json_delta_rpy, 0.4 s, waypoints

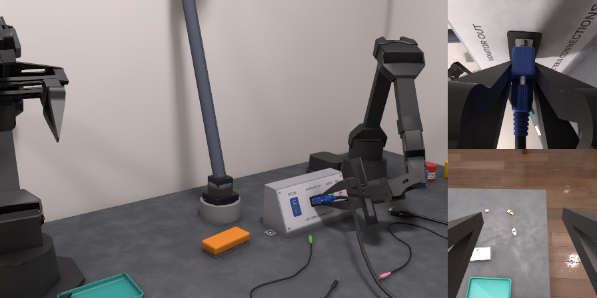R 263 -466 320, 78 5 -62, 8 -100 2, 66. L 187 162 70, -69 -65 -32, 42 0 -91, 14. Camera 818 -562 452, -79 55 -27, 57 82 1

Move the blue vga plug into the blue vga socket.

{"right": {"position": {"x": -0.1, "y": 0.0, "z": -0.2}}, "left": {"position": {"x": 6.0, "y": 0.5, "z": 2.6}, "rotation": {"roll": -0.4, "pitch": 0.1, "yaw": 1.3}, "grip": 0.15}}
